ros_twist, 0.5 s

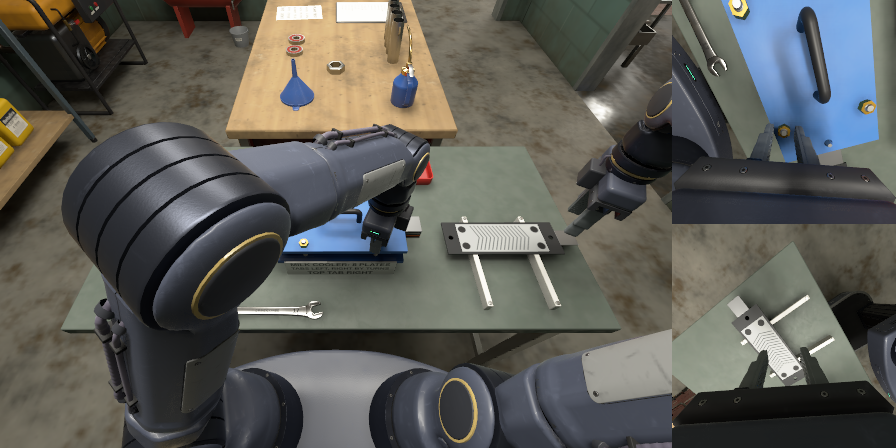R 361 -430 1015, -1 0 -100, -87 50 0, 45. L 362 -85 940, 0 0 -100, 92 -39 0, 29. Base. Head 0 55. Camera 44 -2 1453, 57 0 -82, 0 -100 0

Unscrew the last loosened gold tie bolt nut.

right_twist: {linear: {x: 0.000, y: 0.000, z: 0.000}, angular: {x: 0.00, y: 0.00, z: 0.00}}
right_gripper: {position: 0.045}
left_twist: {linear: {x: -0.001, y: 0.008, z: 0.042}, angular: {x: -0.02, y: -0.01, z: -0.37}}
left_gripper: {position: 0.032}
cmd_vel: {linear: {x: 0.000, y: 0.000}, angular: {z: 0.000}}
head: {pan: 0.00, tilt: 0.00}
